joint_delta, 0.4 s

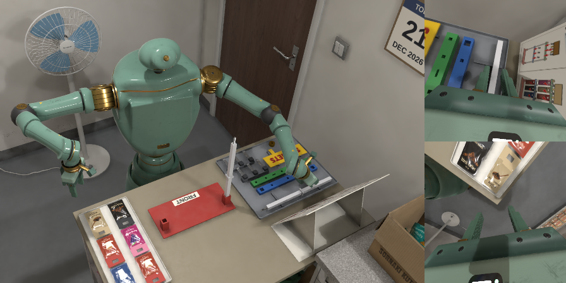R joints 135 83 -119 118 -121 114 -64, 399 -408 175, 0 1 -100, 87 -49 0, 55. L joints 78 48 -70 60 79 -125 -28, 561 569 72, -13 66 -74, 98 18 0, 26. Torso joints 277. Base. Camera 1577 -382 1543, -65 29 -70, 34 94 7

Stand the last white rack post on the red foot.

L490493489477458540479500 B500500500
